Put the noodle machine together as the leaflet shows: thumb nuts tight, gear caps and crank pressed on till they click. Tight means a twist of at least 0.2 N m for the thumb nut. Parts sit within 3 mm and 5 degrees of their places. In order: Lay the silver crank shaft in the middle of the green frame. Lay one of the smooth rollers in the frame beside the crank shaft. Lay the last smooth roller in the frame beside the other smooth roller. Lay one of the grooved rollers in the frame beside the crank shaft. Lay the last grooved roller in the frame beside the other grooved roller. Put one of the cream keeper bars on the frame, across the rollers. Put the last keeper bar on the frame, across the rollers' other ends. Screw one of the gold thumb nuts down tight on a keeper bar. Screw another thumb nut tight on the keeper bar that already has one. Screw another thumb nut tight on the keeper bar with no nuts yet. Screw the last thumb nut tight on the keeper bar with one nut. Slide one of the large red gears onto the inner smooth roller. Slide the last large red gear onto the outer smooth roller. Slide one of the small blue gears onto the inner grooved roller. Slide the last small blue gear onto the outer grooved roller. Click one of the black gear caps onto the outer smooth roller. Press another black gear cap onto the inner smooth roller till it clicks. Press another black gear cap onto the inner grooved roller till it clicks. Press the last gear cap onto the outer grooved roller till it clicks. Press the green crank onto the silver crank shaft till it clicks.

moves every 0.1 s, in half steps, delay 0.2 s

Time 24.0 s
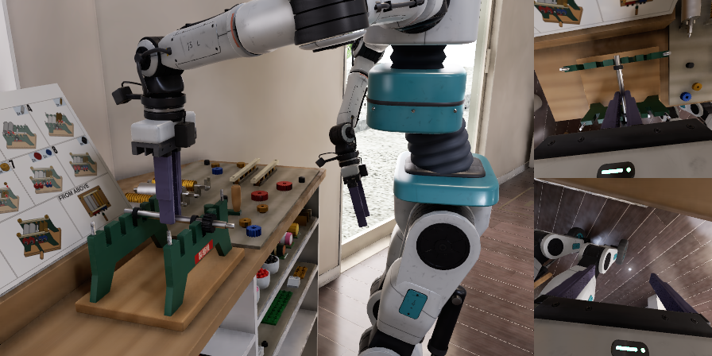C517 R572642594524594477527516595128e581519647 L455579446499600500533500595011e514496399

L500514500
L500510500
hold
hold
L500500500
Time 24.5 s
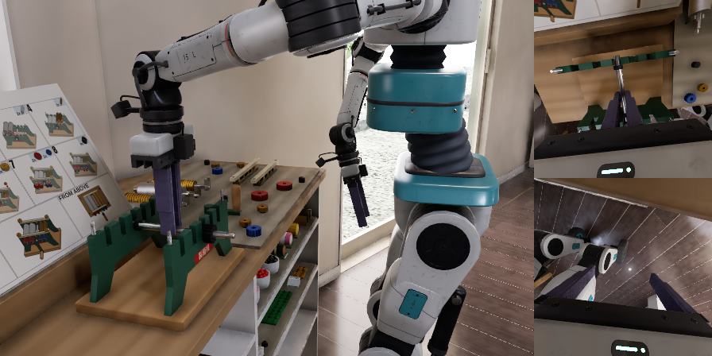C517 R572642594524594477527516595128e581519647 L455584446500600500533500595011e512497400

hold
L500502500500500500513
hold
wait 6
L500476500e502488497
L498450503500500500534e502482497
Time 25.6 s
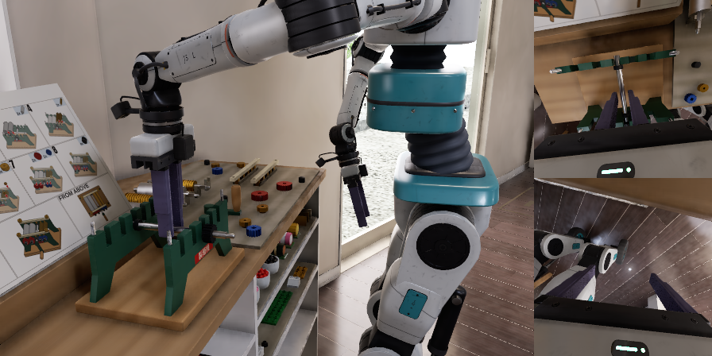C517 R572642594524594477527516595128e581519647 L455584446500600499533500595024e511497400

L493432517496500499500e492486504
L488426535493500500500e471488521
L480438559490500500500e451492540
L472458577488500499500e431494562
L469476588489498498500
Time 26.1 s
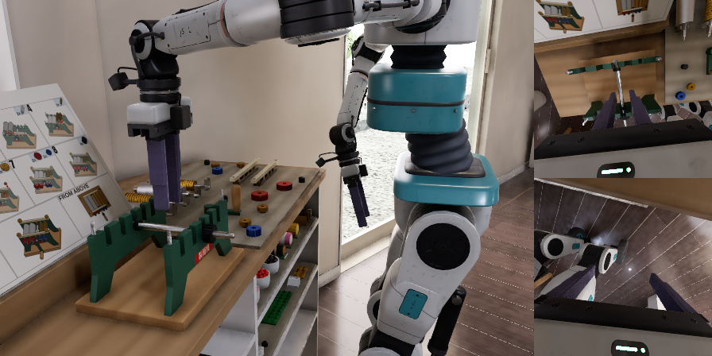C517 R572642594524594477527516595128e581519647 L454570450500600497533503594041e509494402

L470484591491498499500
L472494592492500502500
L471500594493500503500
L471508594495500504500
L469514592495502504500
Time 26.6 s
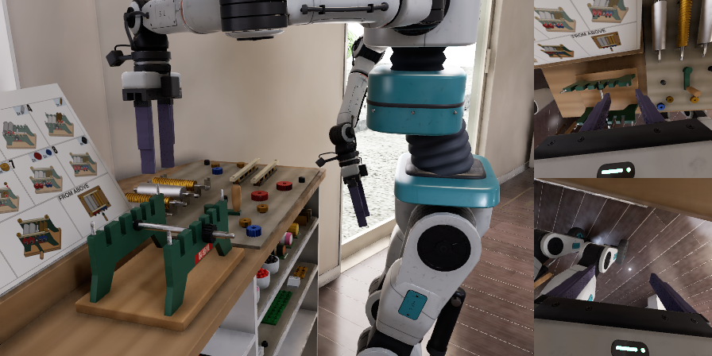C517 R572642594524594477527516595128e582520648 L446563474500599487532512594058e491493422

L468522590496502502500
L465530587498500503500
L461540582498500506500e485512596
L458550573498502506500
L452562557500502507500
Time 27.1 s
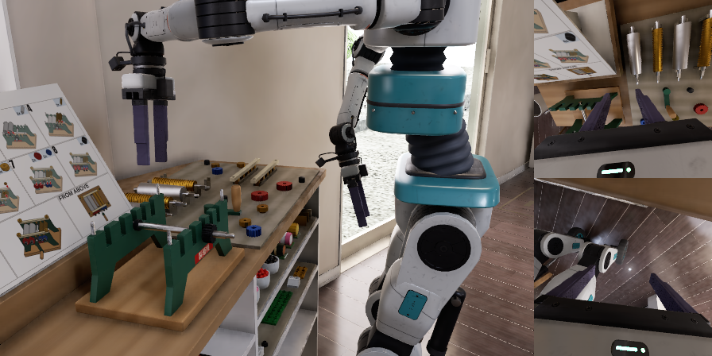C517 R572642594524594477527516595128e582520648 L438568499498598483532517593058e481496449

L450570538500502507500
L460558516498502506500
L472542503
L481524497
L489512498
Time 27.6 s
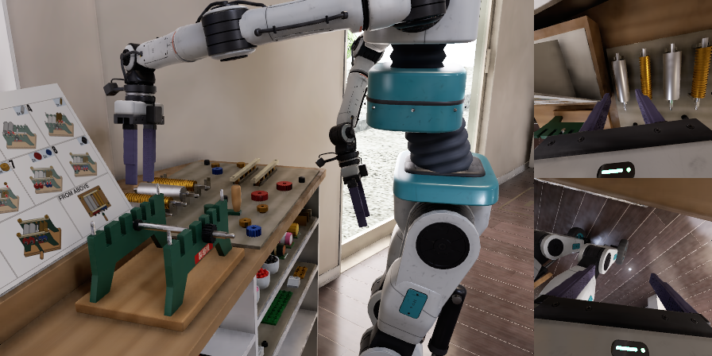C517 R572643594524594477527516595128e581519647 L426584513495598481532520593058e482504474

hold
L498500499499500502500
hold
hold
L497514498
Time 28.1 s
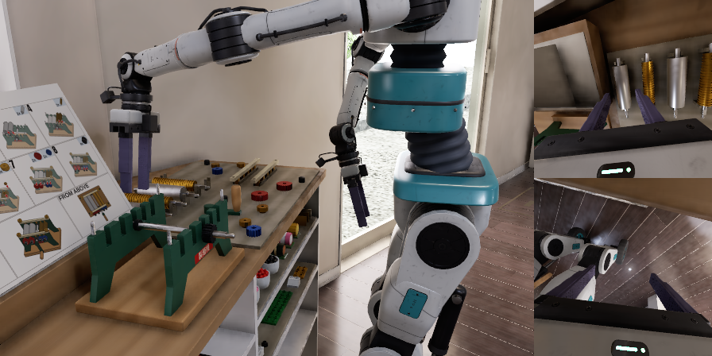C517 R572642594524594477527516595128e581519647 L424587513493598480532521592058e483505477

L493532496500502500500
L492544494
L493544493
L494536494
L496528495
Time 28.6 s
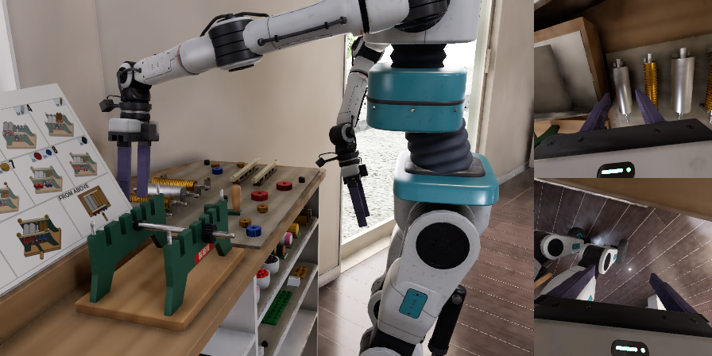C517 R572642594524594477527516595128e581519647 L423593512493598480533521592058e485508480

hold
L500504500
hold
L498500499500500500460
L500500500500500500460
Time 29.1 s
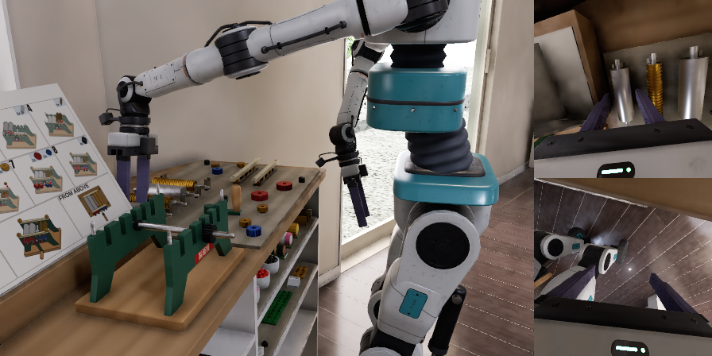C517 R572642594524594477527516595128e581519647 L422599511493598480533521592058e487512484

L502500501500500500460
hold
L499500497500500500460
L498500499500500500490
L498500499500500500490
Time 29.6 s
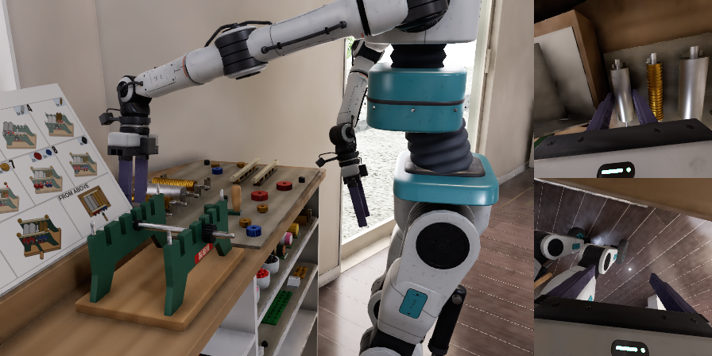C517 R572642594524594477527516595128e581519647 L422599511493598480533521592039e487512484

L500500500500500500490
hold
hold
hold
hold
